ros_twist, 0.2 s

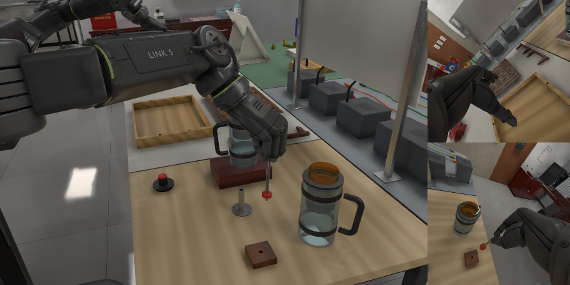R 581 -333 1035, 9 11 -99, 74 -68 0, 0, tips 12 32 105, 13 48 105, 5 36 60, -8 33 53, -18 33 48. L 468 347 1083, 0 0 -100, -100 0 0, 81, tips 13 10 103, 18 -89 104, 3 -90 105, -11 -90 102, -24 -88 86. Base. Camera 391 -799 1328, 18 87 -47, 97 -23 -5

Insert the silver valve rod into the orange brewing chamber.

right_twist: {linear: {x: 0.128, y: 0.020, z: 0.120}, angular: {x: 0.00, y: 0.01, z: 0.65}}
right_gripper: {position: 0.000}
right_thumb: {thumb_x: 0.000, thumb_y: 0.000, thumb_z: 0.000}
right_index: {index_x: 0.000, index_y: 0.000, index_z: 0.000}
right_middle: {middle_x: 0.000, middle_y: 0.000, middle_z: 0.000}
right_ring: {ring_x: 0.000, ring_y: 0.000, ring_z: 0.000}
right_little: {little_x: 0.000, little_y: 0.000, little_z: 0.000}
left_twist: {linear: {x: 0.000, y: 0.000, z: 0.000}, angular: {x: 0.00, y: 0.00, z: 0.00}}
left_gripper: {position: 0.081}
left_thumb: {thumb_x: 0.000, thumb_y: 0.000, thumb_z: 0.000}
left_index: {index_x: 0.000, index_y: 0.000, index_z: 0.000}
left_middle: {middle_x: 0.000, middle_y: 0.000, middle_z: 0.000}
left_ring: {ring_x: 0.000, ring_y: 0.000, ring_z: 0.000}
left_little: {little_x: 0.000, little_y: 0.000, little_z: 0.000}
cmd_vel: {linear: {x: 0.000, y: 0.000}, angular: {z: 0.00}}
